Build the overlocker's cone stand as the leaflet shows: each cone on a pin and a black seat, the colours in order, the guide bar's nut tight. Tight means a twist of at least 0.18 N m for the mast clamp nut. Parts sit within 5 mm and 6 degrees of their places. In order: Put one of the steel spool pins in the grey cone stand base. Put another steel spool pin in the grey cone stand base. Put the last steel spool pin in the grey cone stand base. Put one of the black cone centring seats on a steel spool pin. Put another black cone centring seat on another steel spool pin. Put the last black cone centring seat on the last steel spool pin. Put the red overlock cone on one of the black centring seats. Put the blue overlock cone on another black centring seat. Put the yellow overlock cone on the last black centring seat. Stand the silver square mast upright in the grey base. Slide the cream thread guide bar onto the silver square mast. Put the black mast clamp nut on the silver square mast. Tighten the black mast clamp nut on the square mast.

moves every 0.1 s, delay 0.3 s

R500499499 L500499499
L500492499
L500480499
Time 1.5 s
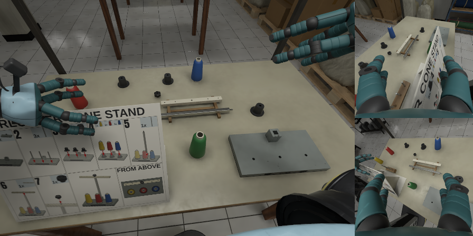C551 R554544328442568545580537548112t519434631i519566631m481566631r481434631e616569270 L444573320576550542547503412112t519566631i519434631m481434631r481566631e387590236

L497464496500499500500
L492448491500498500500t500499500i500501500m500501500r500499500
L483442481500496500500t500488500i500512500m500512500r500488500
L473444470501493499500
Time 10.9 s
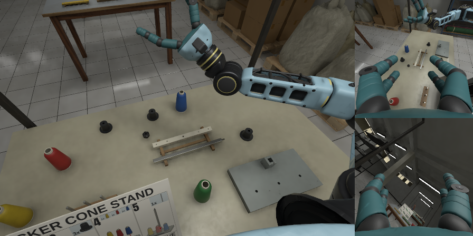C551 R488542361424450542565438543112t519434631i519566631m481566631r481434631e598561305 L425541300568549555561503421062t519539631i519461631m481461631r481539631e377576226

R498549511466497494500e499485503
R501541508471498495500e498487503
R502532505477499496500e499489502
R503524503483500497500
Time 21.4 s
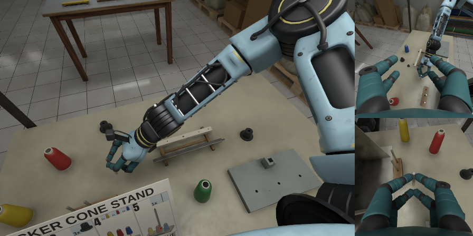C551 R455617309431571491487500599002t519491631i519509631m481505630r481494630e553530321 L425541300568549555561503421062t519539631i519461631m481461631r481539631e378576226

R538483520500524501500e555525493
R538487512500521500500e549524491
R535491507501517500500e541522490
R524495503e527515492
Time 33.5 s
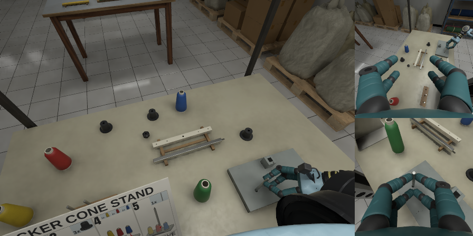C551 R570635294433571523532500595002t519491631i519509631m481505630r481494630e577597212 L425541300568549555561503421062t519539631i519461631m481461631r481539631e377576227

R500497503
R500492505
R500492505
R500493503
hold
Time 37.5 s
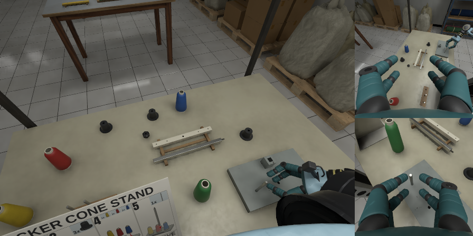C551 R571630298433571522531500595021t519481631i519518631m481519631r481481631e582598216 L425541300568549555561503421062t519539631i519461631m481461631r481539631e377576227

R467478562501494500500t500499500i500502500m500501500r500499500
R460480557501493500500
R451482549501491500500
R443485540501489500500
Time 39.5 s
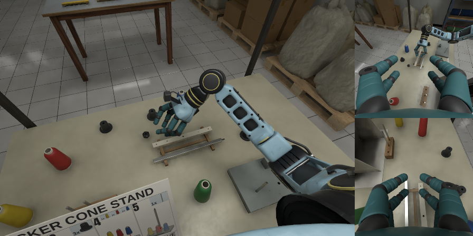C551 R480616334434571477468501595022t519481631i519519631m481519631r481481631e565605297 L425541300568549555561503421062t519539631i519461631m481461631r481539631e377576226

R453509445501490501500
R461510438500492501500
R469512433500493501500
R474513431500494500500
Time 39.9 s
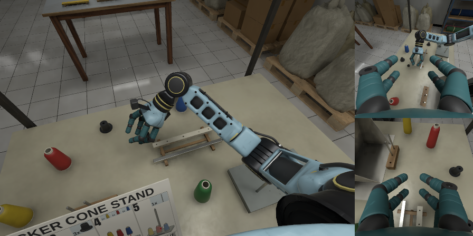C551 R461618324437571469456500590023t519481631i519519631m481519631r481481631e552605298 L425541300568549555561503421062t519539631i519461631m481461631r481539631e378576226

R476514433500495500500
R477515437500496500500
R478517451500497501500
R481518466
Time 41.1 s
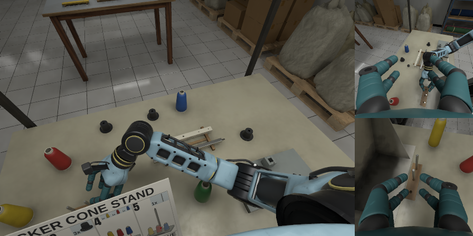C551 R442629288441571462446500584023t519481631i519519631m481519631r481481631e544612286 L425541300568549555561503421062t519539631i519461631m481461631r481539631e378576226

hold
R502499500
hold
R502499499
R502499499
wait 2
R498505497
R494511495
R490517492
R489519491500500500500
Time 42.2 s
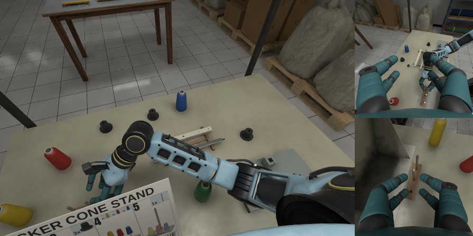C551 R442629288441571462446500584023t519481631i519519631m481519631r481481631e544612286 L425541300568549555561503421062t519539631i519461631m481461631r481539631e378576226

R490519492
R492516493
R495510495
hold
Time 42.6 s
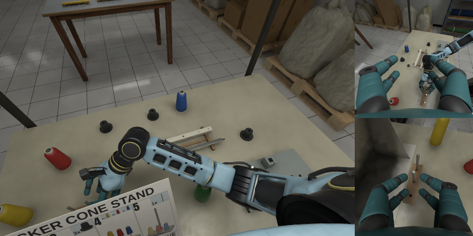C551 R438635285441571462446500584023t519481631i519519631m481519631r481481631e542613284 L425541300568549555561503421062t519539631i519461631m481461631r481539631e378576226

hold
Rt500506500i500495500m500495500r500505500
hold
Rt500506500i500495500m500495500
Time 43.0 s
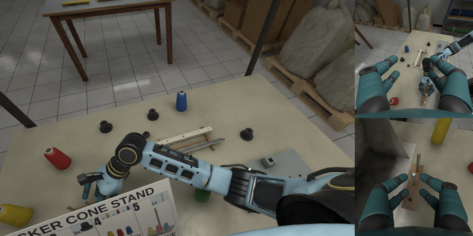C551 R437638284441571462446500584023t519481631i519519631m481519631r481481631e541613284 L425541300568549555561503421062t519539631i519461631m481461631r481539631e378576226

Rt500506500i500495500m500495500r500505500
Rt500506500i500495500m500495500r500505500
Rt500506500i500495500m500495500r500505500
Ri500498500m500495500r500505500
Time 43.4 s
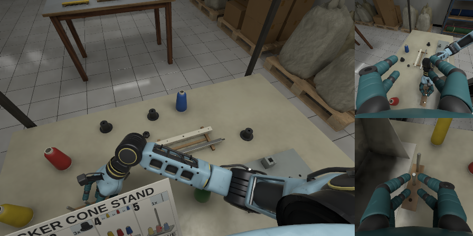C551 R437638284441571462446500584008t519489631i519513631m481513631r481487631e541613284 L425541300568549555561503421062t519539631i519461631m481461631r481539631e378576226

Rt500500499i500500499m500495500r500505500
Ri500500499m500495500r500505500
Rt500504498i500495498m500498499r500502499
Rt500509497i500489496m500493496r500507496
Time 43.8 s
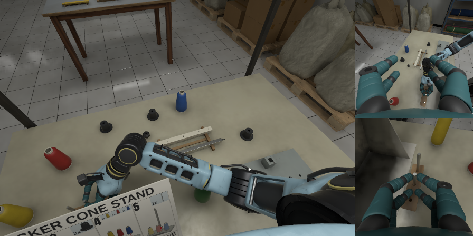C551 R437638284441571462446500584006t519491632i519513632m481508631r481492631e541613284 L425541300568549555561503421062t519539631i519461631m481461631r481539631e378576226

Rt500512496i500484494m500487493r500513493
Rt500512495i500482492m500485492r500514492
Rm500486493
Rr500513493
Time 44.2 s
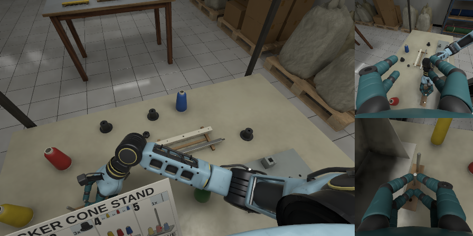C551 R437638284441571462446500584003t519493631i519512631m481506630r481494630e541613283 L425541300568549555561503421062t519539631i519461631m481461631r481539631e378576226

Ri500482492
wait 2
R501492499
R501484499
R501476500
R502473502
R506473514500502500500
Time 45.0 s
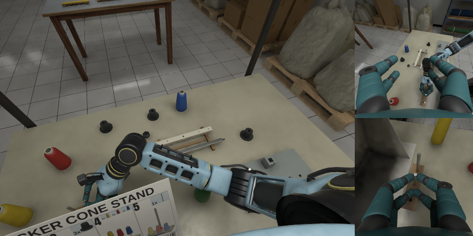C551 R437636284441571462446500584002t519493631i519512631m481505630r481494630e541613284 L425541300568549555561503421062t519539631i519461631m481461631r481539631e378576226

R511475528500504500500
R517478545500506500500
R521481557500508500500
R524483563500509500500
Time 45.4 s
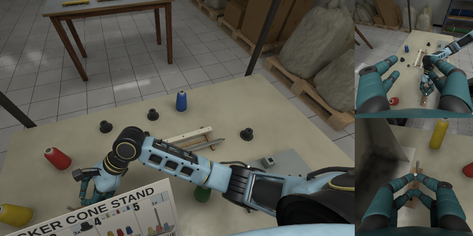C551 R437629286440571463447500585002t519493631i519512631m481505630r481494630e541612287 L425541300568549555561503421062t519539631i519461631m481461631r481539631e378576226

R526484566500510500500
R532485564500511500500
R538486561500513500500
R547488555500515500500e529498505
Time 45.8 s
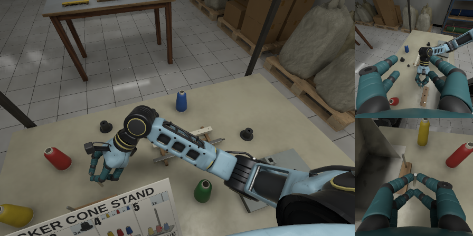C551 R443623304438571468454500589002t519493631i519512631m481505630r481494630e544609293 L425541300568549555561503421062t519539631i519461631m481461631r481539631e378576226

R554489547500517501500
R562492537500520500500
R568495528500521500500
R572497519500522500500
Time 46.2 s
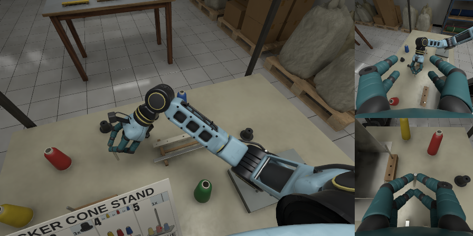C551 R455619323434571477467501594002t519493631i519512631m481505630r481494630e553607295 L425541300568549555561503421062t519539631i519461631m481461631r481539631e378576226

R574498512500522500500
R575500508500522499500
R575500506500522499500
R574501506500522499500
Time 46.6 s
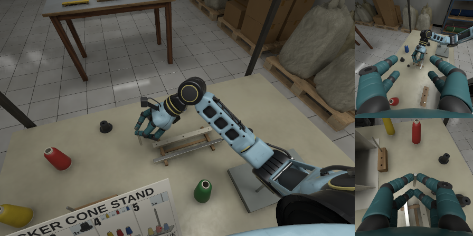C551 R479617333429571494493501600002t519493631i519512631m481505630r481494630e570609288 L425541300568549555561503421062t519539631i519461631m481461631r481539631e378576226

R574500505500522499500e544493453
R574501505500522499500e536493450
R575501505500523499500
R574501506500523499500
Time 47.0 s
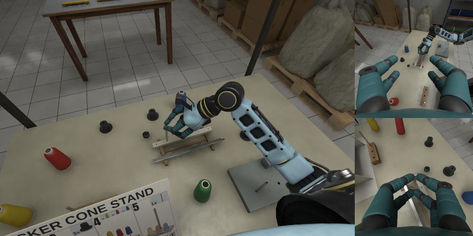C551 R499617335430571510514500599002t519493631i519512631m481505630r481494630e586607275 L425541300568549555561503421062t519539631i519461631m481461631r481539631e377576226

R574501506500523499500
R574501506500523499500
R575501506500523499500
R575501506500523499500
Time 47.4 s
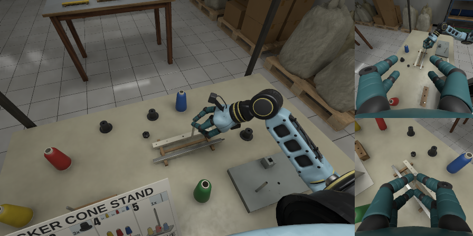C551 R522617338434571526538500593002t519493631i519512631m481505630r481494630e594605259 L425541300568549555561503421062t519539631i519461631m481461631r481539631e377576226

R575501505500523499500
R575502504500523499500
R575502501500523499500
R574503494499523499500
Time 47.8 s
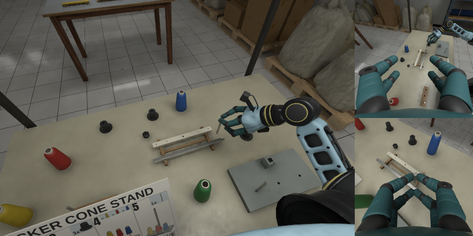C551 R545617341442570541559500581002t519493631i519512631m481505630r481494630e595604247 L425541300568549555561503421062t519539631i519461631m481461631r481539631e377576226

R572505486499522499500
R569507474500520499500
R564509464500519499500
R558511454500517499500
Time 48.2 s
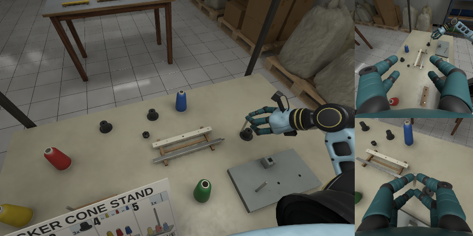C551 R569617341454571554576500565002t519493631i519512631m481505630r481494630e592604238 L425541300568549555561503421062t519539631i519461631m481461631r481539631e377576226

R552512446499515500500
R546514441499512500500
R542514438499511500500
R539516438500510499500
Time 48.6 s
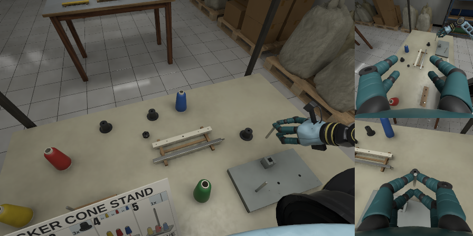C551 R589620331466571562588500548002t519493631i519512631m481505630r481494630e585602224 L425541300568549555561503421062t519539631i519461631m481461631r481539631e377576227

R535518441500509499500
R526522455499507499500
R516525471499504500500
R508521485
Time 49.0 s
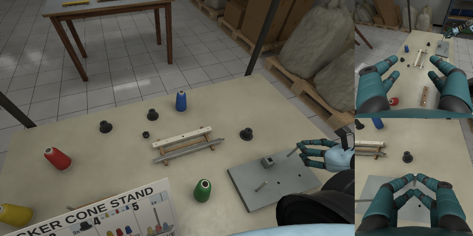C551 R602624312473571566593500538002t519493631i519512631m481505630r481494630e575599212 L425541300568549555561503421062t519539631i519461631m481461631r481539631e377576227

hold
hold
hold
Rt500510496
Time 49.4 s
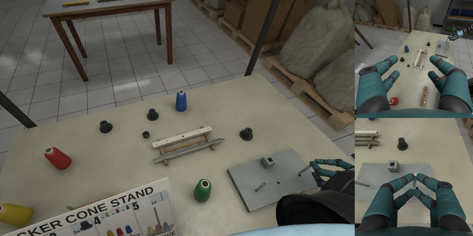C551 R607631303476571567594500533002t519493631i519512631m481505630r481494630e570598210 L425541300568549555561503421062t519539631i519461631m481461631r481539631e377576227

hold
hold
hold
hold
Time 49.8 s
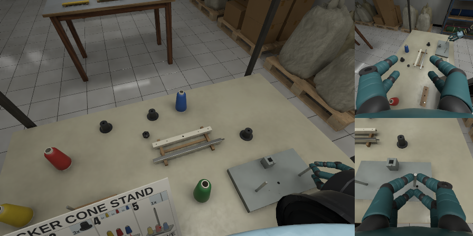C551 R607632303476571566594500533002t519493631i519512631m481505630r481494630e570598209 L425541300568549555561503421062t519539631i519461631m481461631r481539631e377576227

R500500500
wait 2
R504502501
R508503502
R508507502
R505509501
R502508500
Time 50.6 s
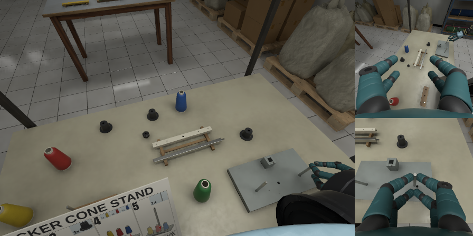C551 R608632303476571566594500533002t519493631i519512631m481505630r481494630e571599210 L425541300568549555561503421062t519539631i519461631m481461631r481539631e377576227

hold
hold
hold
R500504500
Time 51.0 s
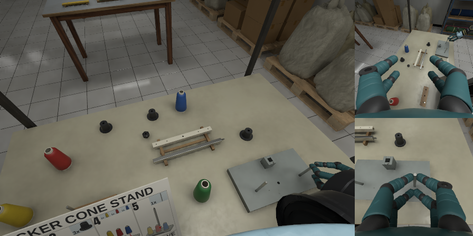C551 R609634304476571566594500533002t519493631i519512631m481505630r481494630e571599211 L424541300568549555561503421062t519539631i519461631m481461631r481539631e377576227

R500508500
R500511500
R500511500t500508496i500486494m500490495r500510495
Rt500503499i500495498m500496498r500503498
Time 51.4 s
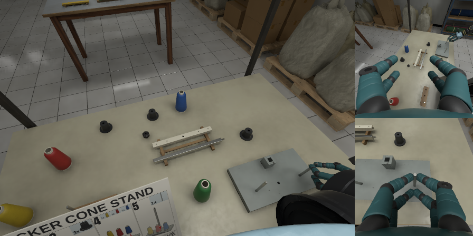C551 R609635304476571566594500533002t519493631i519512631m481505630r481494630e571599211 L425541300568549555561503421062t519539631i519461631m481461631r481539631e377576227

R500504499t500499500i500501500m500501500r500499500
Rt500497500i500503500m500503500r500497500
Rt500495500i500505500m500505500r500495500
Rt500485499i500513499m500513500r500488500
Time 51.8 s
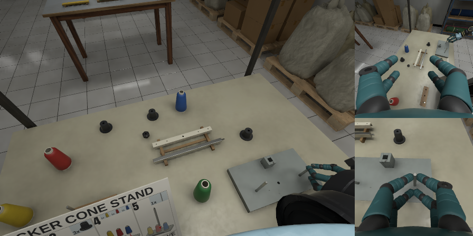C551 R609638304476571566594500533004t519492631i519513631m481506630r481493630e570600211 L425541300568549555561503421062t519539631i519461631m481461631r481539631e377576227

Rt500488500i500510500r500489501
Rt500492500i500503500r500491501
Rt500499500m500505501
hold
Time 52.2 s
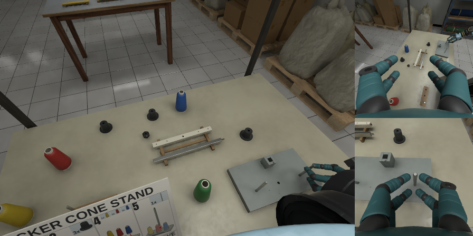C551 R609638304476571566594500533026t519480631i519522631m481516631r481484630e570600211 L425541300568549555561503421062t519539631i519461631m481461631r481539631e377576227

hold
hold
R502492496
R503483492
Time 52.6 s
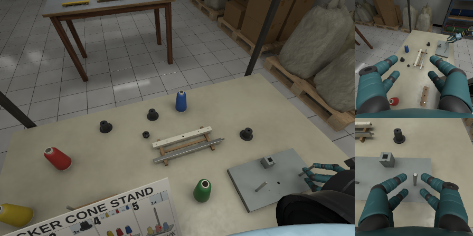C551 R609638304476571566594500533026t519479631i519521631m481521631r481480631e570600211 L425541300568549555561503421062t519539631i519461631m481461631r481539631e377576227

R505471488
R504462487t500501500i500499500m500498500r500501500
R504455490t500504499i500494498m500493498r500506498e503497498
R502453494t500501500i500499500m500498500r500501500e504501502
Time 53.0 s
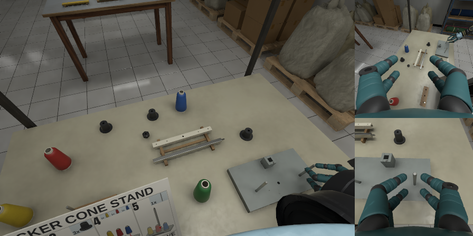C551 R610634302477571566594500533026t519479631i519521631m481521631r481480631e570599210 L425541300568549555561503421062t519539631i519461631m481461631r481539631e377576227

R501459498t500501500i500499500
R500468500
R500480500
R500489500m500501500
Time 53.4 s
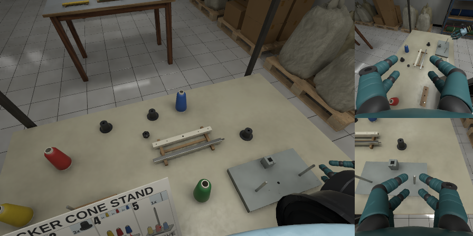C551 R611620299477571566594500533021t519481631i519519631m481518631r481482631e572597209 L425541300568549555561503421062t519539631i519461631m481461631r481539631e377576227

hold
hold
hold
hold
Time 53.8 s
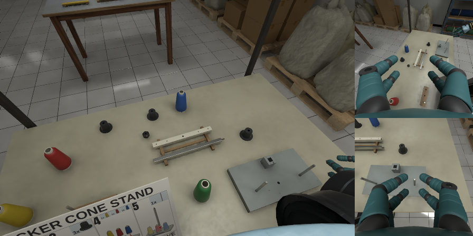C551 R611615300477571566594500533022t519481631i519519631m481519631r481481631e574597209 L425541300568549555561503421062t519539631i519461631m481461631r481539631e377576227

B500504500
B500516500
B500531500
B500543500
B499548500
